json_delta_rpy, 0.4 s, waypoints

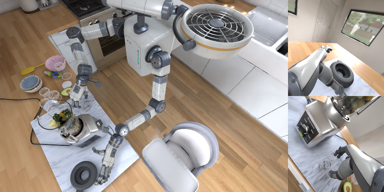R 489 -28 1038, 6 -12 -99, 94 35 1, 54, tips 15 12 124, 24 82 125, 6 81 125, -10 40 66, -21 39 60. L 620 329 1031, 86 -26 -44, -37 -91 -19, 96, tips 15 36 106, 21 -129 107, 4 -130 108, -13 -131 104, -30 -123 86. Camera 478 535 1825, -34 -38 -86, -77 64 1

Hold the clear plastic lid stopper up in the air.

{"right": {"position": {"x": -0.1, "y": 0.1, "z": 0.0}, "grip": 0.57, "thumb": {"thumb_x": 0.1, "thumb_y": -0.9, "thumb_z": 0.1}, "index": {"index_x": -0.1, "index_y": 0.0, "index_z": -0.7}, "middle": {"middle_x": 0.0, "middle_y": 0.1, "middle_z": 0.0}, "ring": {"ring_x": 0.0, "ring_y": 0.0, "ring_z": -0.2}, "little": {"little_x": 0.1, "little_y": 0.0, "little_z": 0.1}}, "left": {"position": {"x": 4.0, "y": 0.7, "z": -4.6}, "rotation": {"roll": -0.8, "pitch": -0.7, "yaw": 1.2}, "thumb": {"thumb_x": 0.2, "thumb_y": 0.2, "thumb_z": 0.7}, "index": {"index_x": -0.1, "index_y": -0.4, "index_z": 0.6}, "middle": {"middle_x": 0.1, "middle_y": -0.1, "middle_z": -0.1}, "ring": {"ring_x": 0.1, "ring_y": 0.0, "ring_z": 0.0}, "little": {"little_x": -0.6, "little_y": -1.6, "little_z": -2.2}}}
